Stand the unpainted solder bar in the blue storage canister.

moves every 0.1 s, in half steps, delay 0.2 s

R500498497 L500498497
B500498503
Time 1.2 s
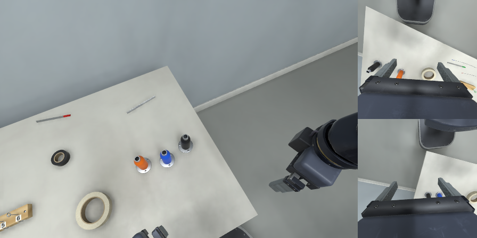C562 R558599270500600500428500431110e618530220 L478603229500600500428500431110e492530153

B498494509
L501500499 B497487518
B496480528
B495474537
B493468546
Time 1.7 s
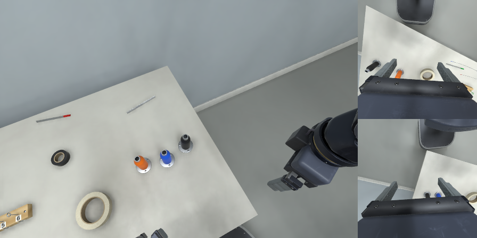C562 R557599271500600500430500428110e618530223 L478603227500600500430500428110e494530152

B492463552
B492459559
B492454567
B491449573
B491446576
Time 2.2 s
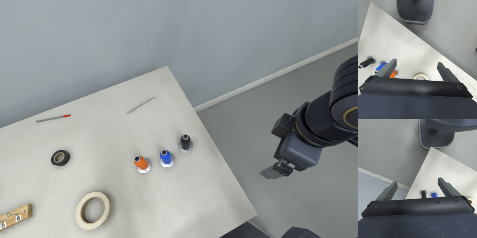C562 R552599279500600500445500416110e621530241 L483603221500600500445500416110e511530151

B490445578
B490443581
B490442583
B490442582
B490443581
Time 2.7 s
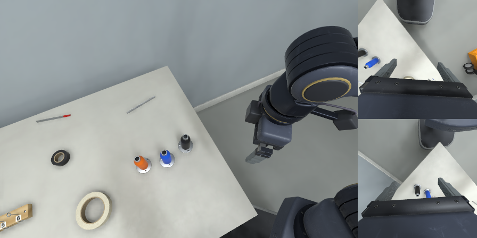C562 R541599289500600500471500404110e618530272 L492603213500600500472500404110e539530154

B491444579
B491448575
B491449573
B492455564
B492458560
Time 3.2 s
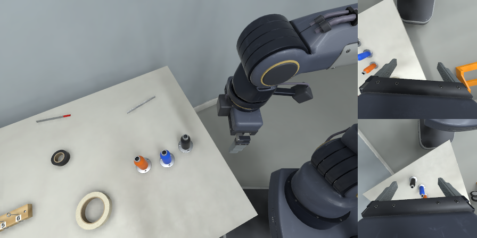C562 R528599295500600500501500400110e606530302 L503603209500600500501500400110e566530165

B493464551
B494468545
B495475536
B496481528
R503498497 B497488518
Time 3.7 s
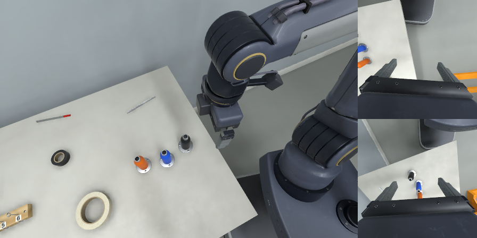C562 R518599297500600500520500402110e593530320 L510603207500600500520500402110e581530178

B498495508
hold
hold
hold
hold
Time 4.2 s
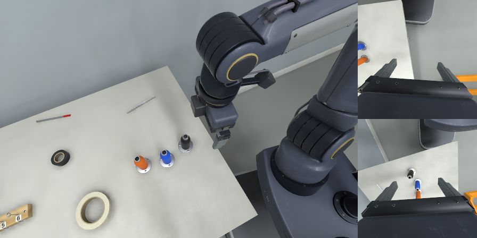C562 R516599297500600500525500403110e589530324 L512603207500600500525500403110e586530182

hold
hold
R488504517500498500460
R472510535500494500460
R456520550500492500460
R446526559500490500500
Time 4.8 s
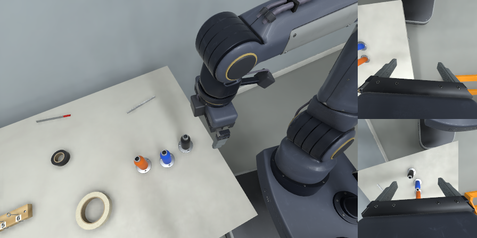C562 R515600298500600500525500403110e588529324 L512603207500600500525500403110e585530182

R440532568501490501500
R440536571501490501460
R439542572501488501464
R439544572500488503500
R440546571500490503500
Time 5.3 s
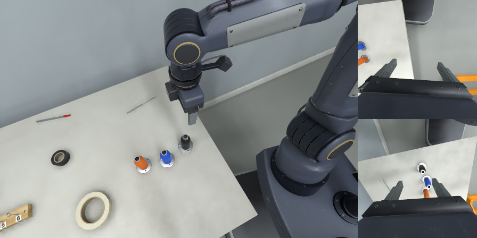C562 R501607315501600500534499406072e576529319 L512603207500600500525500403110e586530182

R442546569501490501500
R440546568501488501500
R440548568501490501500
R443550565501490501500
R442552566501490501500
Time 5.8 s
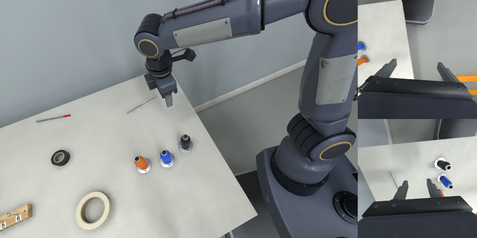C562 R484620334501600500544499410050e555534317 L512603207500600500525500403110e586530182

R442552566500490503500
R443552565500490503500
R449548557500490500500
R453542550500492500500
R466530537501494501500
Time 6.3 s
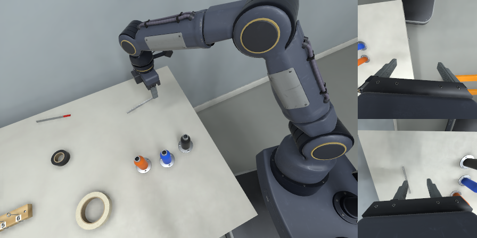C562 R468635352500600500552500414050e536549322 L512603207500600500525500403110e586530182

R481520524500496503500
R491508511
R496502504
R499498501501500501500
R501498499
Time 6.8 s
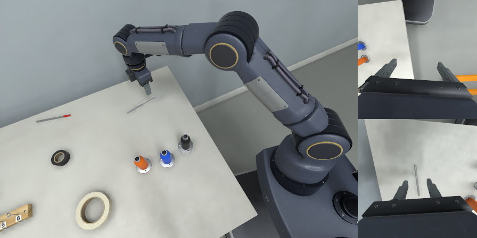C562 R460643362500600499556499417050e527562327 L512603207500600500525500403110e586529182

hold
hold
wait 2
R503496497
R504496496
hold
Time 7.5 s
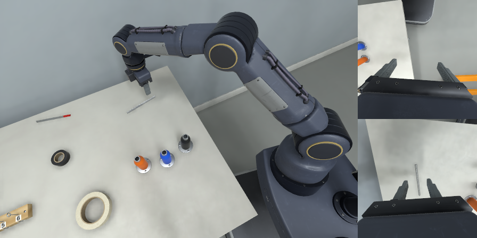C562 R460643362500600500556500417050e527562327 L512603207500600500525500403110e586530182

hold
R503496500
hold
R501506499500500500474
R501526499500498500500
R499546499
R497560500500498500500
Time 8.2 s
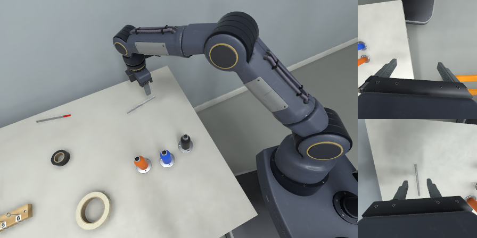C562 R460644361500600500556500417050e527562327 L512603207500600500525500403110e586530182

R497564500
R500556500501498501500
R500544500501498501500
R501530499
R501520499
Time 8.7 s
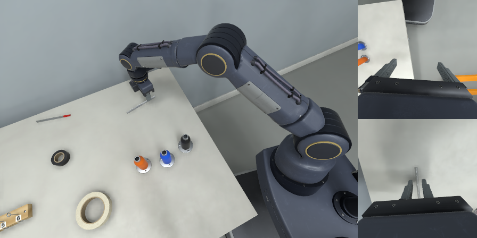C562 R459659362500600500558500418024e523569328 L512603207500600500525500403110e586530182

R503516500
R503510500
hold
hold
R501502499500500500484
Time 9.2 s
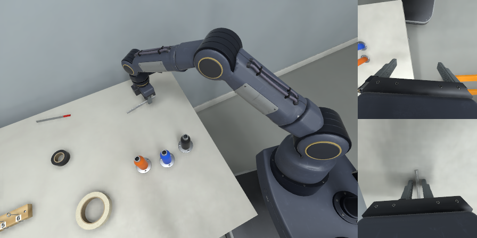C562 R459664362500600500558500419024e522572329 L512603207500600500525500403110e586529182

hold
hold
hold
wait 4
R501478499
R503454500501498499500
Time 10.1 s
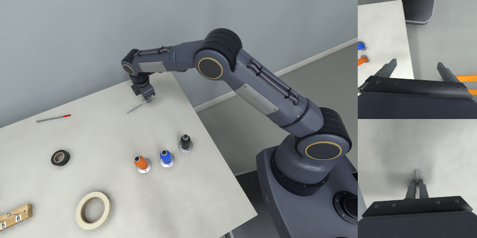C562 R459664362500600500558500419009e522572329 L512603207500600500525500403110e586530182

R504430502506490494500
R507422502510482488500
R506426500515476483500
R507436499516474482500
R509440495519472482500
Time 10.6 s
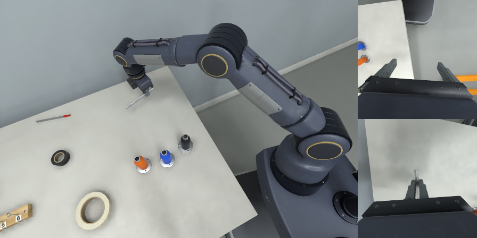C562 R459650362506600505565500424009e523568327 L512603207500600500525500403110e586530182

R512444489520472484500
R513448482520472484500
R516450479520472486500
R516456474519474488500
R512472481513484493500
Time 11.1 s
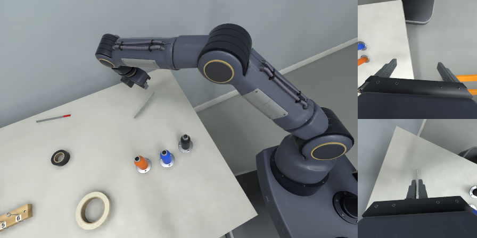C562 R462634359518594528584500446006e523560316 L512603207500600500525500403110e586530182

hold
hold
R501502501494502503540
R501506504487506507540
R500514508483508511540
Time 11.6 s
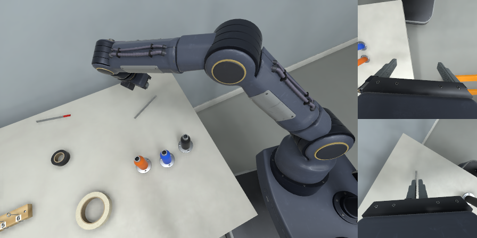C562 R463631357518592534588500452006e525557313 L512603207500600500525500403110e586530182

R500522508480510514540
R498528510476512515540
R498530510474512516527
R497528511477510516500
R498524510480510514500
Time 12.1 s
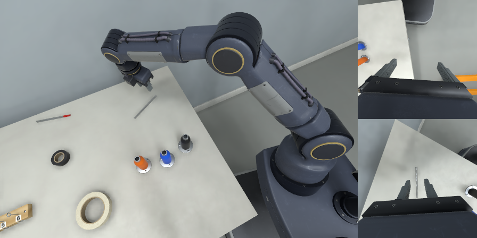C562 R462637360510598515583500444044e526558320 L512603207500600500525500403110e586530182

R498518504486508511500
R500512503490504510500
R501504499494502506500
R503502500
hold
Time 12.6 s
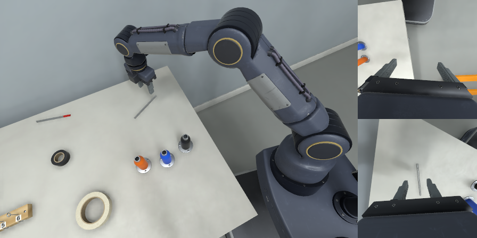C562 R462643361500600501579500439050e529560328 L512603207500600500525500403110e586530182

R503498500
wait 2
R503522497500500500474
R502548496500498500500
R503568494
R504574496500498500500
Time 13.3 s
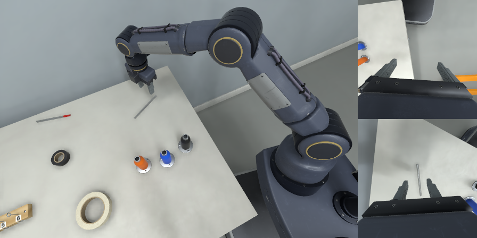C562 R462647361500600500579500439050e528562329 L512603207500600500525500403110e586530182

R504562496500498500500
R503546497
R503530497
R501520499
R501510499
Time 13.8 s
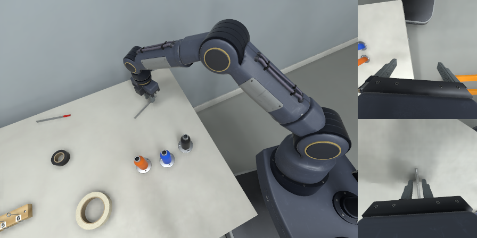C562 R462662361501600500580499440024e525568330 L512603207500600500525500403110e586530182

hold
R501504499500500500484
hold
hold
hold
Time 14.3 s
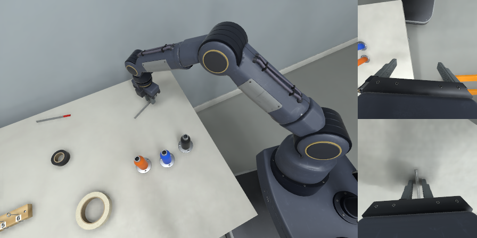C562 R462664361500600500580500440023e524569330 L512603207500600500525500403110e586530182

hold
R504504499
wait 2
R503480500
R501454499501498499500
R501426501507492496500
R504418502516484491500
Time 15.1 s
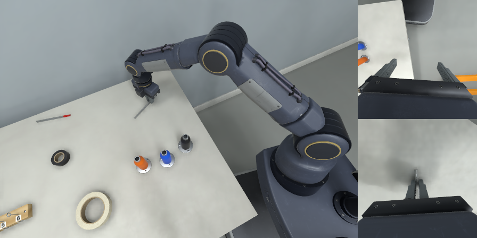C562 R462663361501600500580499440009e524568330 L512603207500600500525500403110e586530182

R506422500522478488500
R506428497524474488500
R510434493526474487500
R512440486526474487500
R513444476526474489500
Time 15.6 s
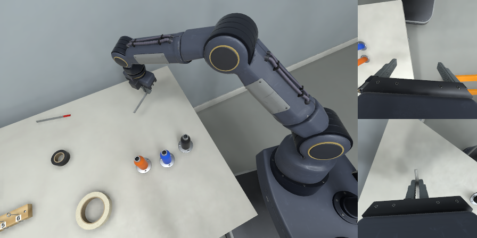C562 R462644361507599515589501454009e526560323 L512603207500600500525500403110e586530182

R515446469526476492500
R518448464527474494500
R518452458529474492500
R520454451528476495500
R520456445527476496500
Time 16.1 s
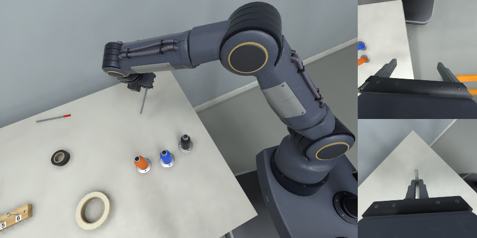C562 R465630355509591541597500476009e532549312 L512603207500600500525500403110e586530182

R523458443528474498500
R523462440528474498500
R521466438528474501500
R522468435528476501500
R522470433530474502500e531480457
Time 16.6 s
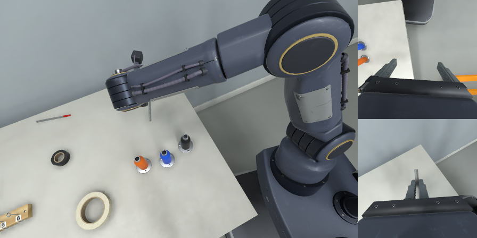C562 R470619341499577564600500500009e541539301 L512603207500600500525500403110e586530182

R522472433528476504500
R522476433527476505500
R522478433527474508500
R520482437525474509500
R519484435525476509500
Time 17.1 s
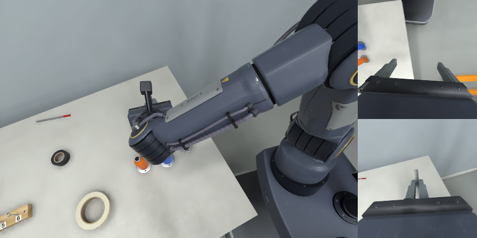C562 R476611323480557580597500524009e550533291 L512603207500600500525500403110e586530182

R517486440527476511500
R516488441525474512500
R514490445524474513500
R513492449525476515500
R511496456524476516500
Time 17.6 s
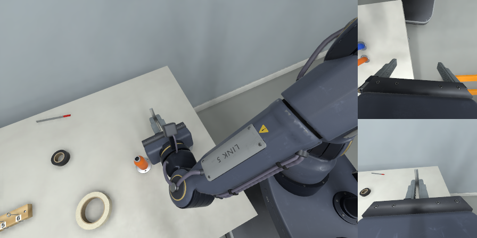C562 R480607306456534583588500547009e555532282 L512603207500600500525500403110e586530182

R510498461524474516500
R506502469521476516500
R505504476517480515500
R503510486511486512500
R503516494507492507500
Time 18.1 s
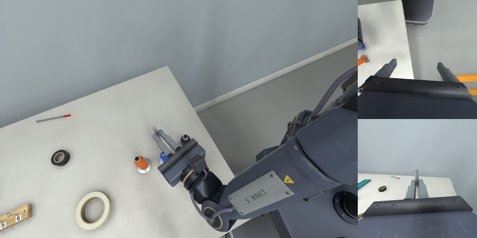C562 R482607294434509575575500566009e555534270 L512603207500600500525500403110e586530182

R501514499
R501506499501498501500
hold
hold
hold
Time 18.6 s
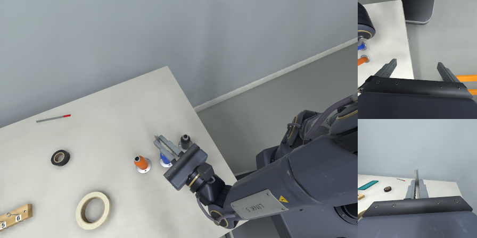C562 R482610292428500570570500572009e553538264 L512603207500600500525500403110e586530182

hold
hold
R503500503
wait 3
R501502501
R503508500
R501512499
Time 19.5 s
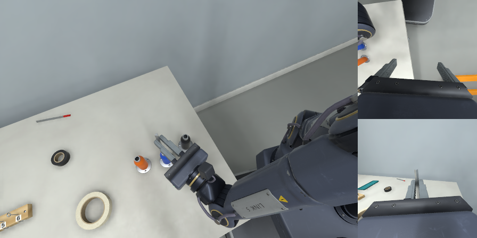C562 R482610292428500570570500572009e553538264 L512603207500600500525500403110e586530182

R501512499
R501508501
hold
hold
hold
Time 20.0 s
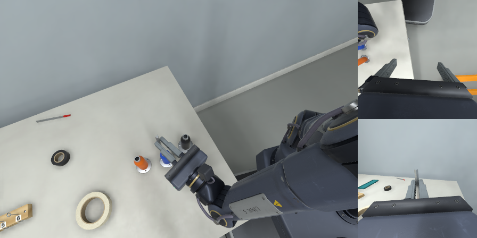C562 R482613292428500570570500572009e551540262 L512603207500600500525500403110e586530182

R503520500
R503546500
R500568500
R500578500
R503570500
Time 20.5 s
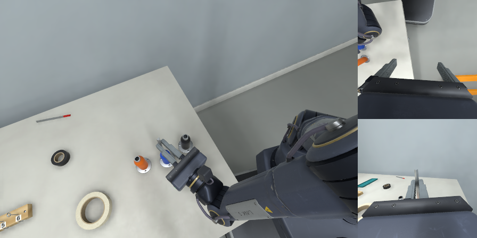C562 R482620292428500570570500572009e548543258 L512603207500600500525500403110e586530182

R504556502499500499500
R503538500
R501522501
R501510501
hold
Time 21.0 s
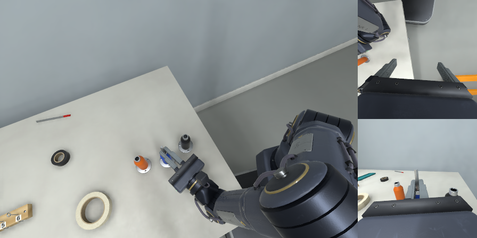C562 R482635292428501570570500572009e538557249 L512603207500600500525500403110e586530182

hold
R501504501499500499517
hold
hold
hold
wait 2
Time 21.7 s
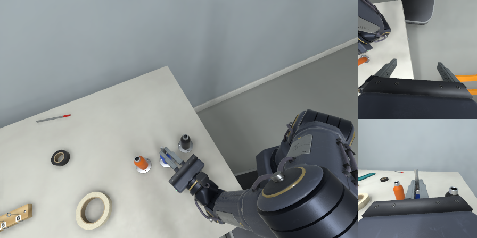C562 R482635292428500570570500572009e538558248 L512603207500600500525500403110e586530182

R504496499500500500514
R516494488
R529488472
R541472461
R545456460
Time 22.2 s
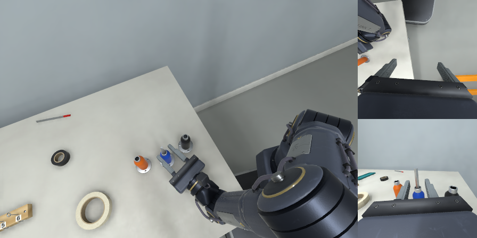C562 R483636291428501570570500572040e538558248 L512603207500600500525500403110e586530182

R542448463
R535446470
R525458479
R517468486
R510482493
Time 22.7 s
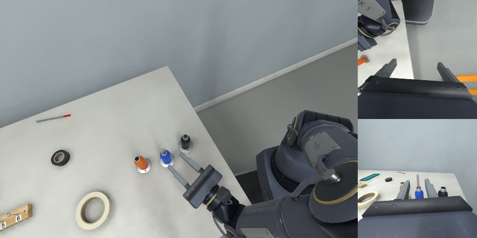C562 R493625281428501569569500572040e550548249 L513603207500600500525500403110e586530182

hold
hold
hold
hold
hold
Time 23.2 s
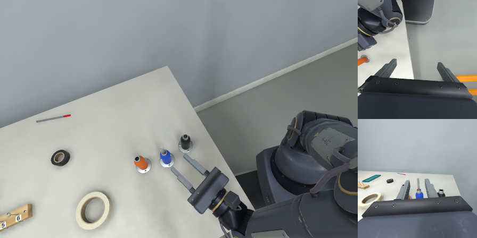C562 R496621279428501570570500572040e553545250 L512603207500600500525500403110e586530182

hold
hold
hold
hold
hold
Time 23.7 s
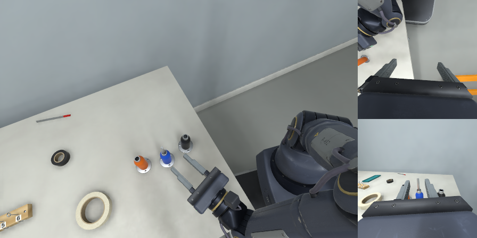C562 R496621279428501570570500572040e553545250 L512603207500600500525500403110e586530182

done
